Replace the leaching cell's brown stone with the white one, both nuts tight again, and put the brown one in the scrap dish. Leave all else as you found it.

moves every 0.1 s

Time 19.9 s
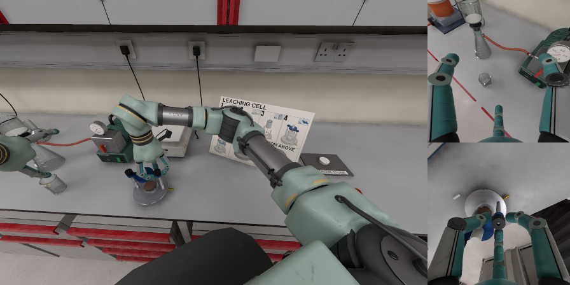C540 R450603334500600500543500410029t500477646i519511646m481511647e518558340 L360576332451558566552459575142t500582647i571459647m429459647e360550230 E476540

R502499499500487500500t500504500i497498500m503498500
R501499499500463500500t500501500i498498499m503498499
R501498499500440500500t500505497i493496496m508496496e502486501
R501498500500427500500t500510495i487492493m513492493
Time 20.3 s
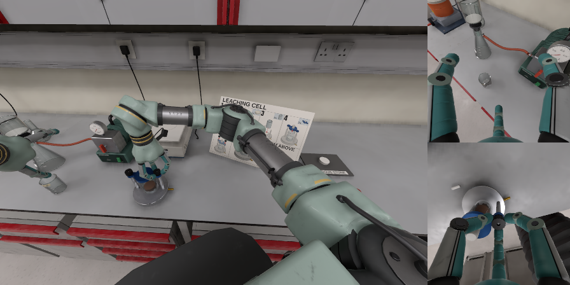C540 R450603334500600500569500427022t500480646i517510646m484509646e519556340 L360576332451558566552459575142t500582647i571459647m429459647e360550230 E476540

R501498500500422500500t500512495i485491492m515492492
R501497500500421501500i486490492e500482500
R501497499500420501500t500510496
R501497499500420501500
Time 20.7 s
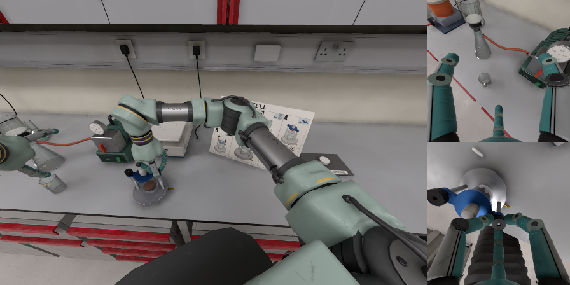C540 R450603334500600500600500506019t500482645i515510645m485508645e519550340 L360576332451558566552459575142t500582647i571459647m429459647e360550230 E476540

R501498499500420500500i487489492e501484499
R501498499500420500500
R501498499500420500500
R501498499500419500500
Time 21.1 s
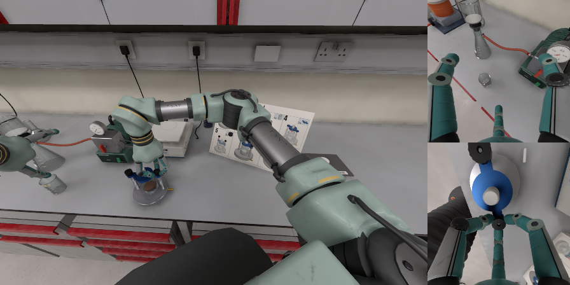C540 R450604334500600500558500581019t500482645i515510645m485508645e520544340 L360576332451558566552459575142t500582647i571459647m429459647e360550229 E476540

R501496499500446500500t500505498i493494497m508496497
R501495498500494500500t500501500i500500501m501500500e497499499
R501494498500539500500t500499500i501501500m499501500e497509500
R501494498500566501500t500497499i502501499m498501499e497514501
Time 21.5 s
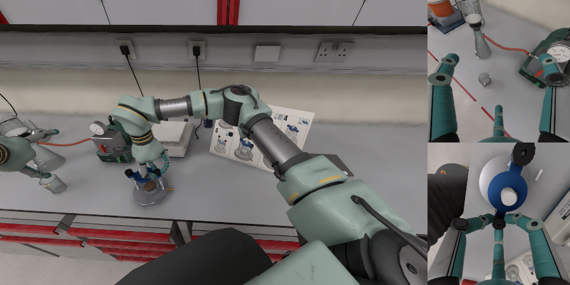C540 R450603334500600500533500594023t500481646i517511647m484510647e520542339 L360577332451558566552459575142t500582647i571459647m429459647e360550229 E476540

R501497499500577501500t500496500i503502499m497501499e497516501
R502500499500580500500
R502502500500580500500i500499500m501500500 L502498499
R502503500500580500500t500504499i494495498m507496498e496522500
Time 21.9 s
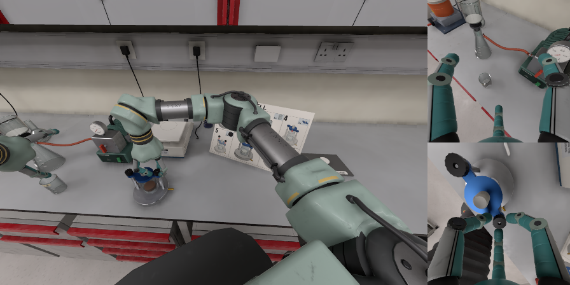C540 R449603334500600500593500536028t500477646i519513646m481511646e520547340 L360576332451558566552459575142t500582647i571459647m429459647e360550230 E476540

R502502500500567500500t500509497i488492495m512493495
R502501499500543500500t500503501i501500501m499501501
R501499499500507500500t500497501i501501501m499500501
R501499499500470500500t500502499i495498498m505496498
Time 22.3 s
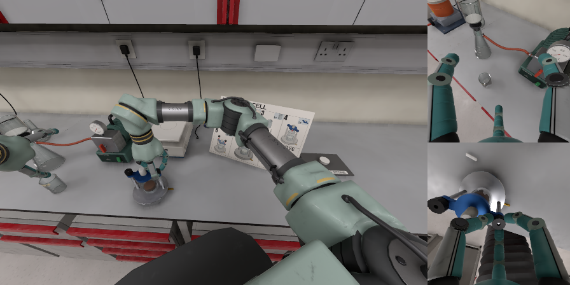C540 R450603334500600500598500481024t500480646i518510646m483510646e519551340 L360576332451558566552459575142t500582647i571459647m429459647e360550230 E476540

R501499499500442500500t500508496i487493494m512492494
R501499499500427501500t500509496e499485499
R501498499500422501500t500508496i488491493m513494493
R501498499500420500500t500508496i488490493m515494492
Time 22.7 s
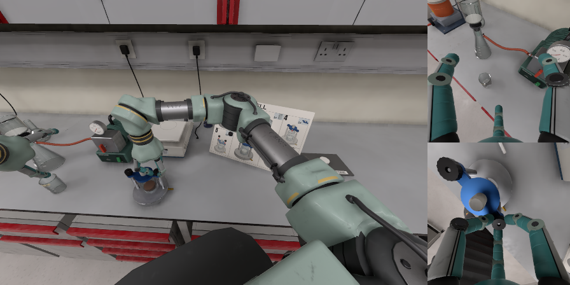C540 R449603334500600500587500549020t500482645i515511645m484507645e520546340 L360576332451558566552459575142t500582647i571459647m429459647e360550229 E476540

R501498499500420500500e498485498
R501498499500420500500t500508497m515495493
Rt500504499i494495497m508497497
R501496499500494501500t500499500i500500501m500499500
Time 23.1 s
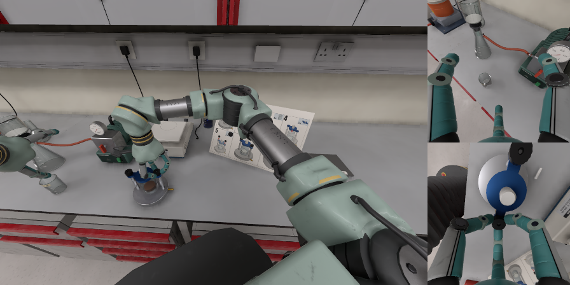C540 R450604334500600500522500598020t500482645i515511645m484508645e520542339 L360577332451558566552459575142t500582647i571459647m429459647e360550229 E476540

R501496498500539501500t500498500i501501500m499500500e500509501
R501495499500566500500t500497500i503501500m498501500e499514501
R501496499500576500500i502501499m498501499e498518501
R502497499500579500500
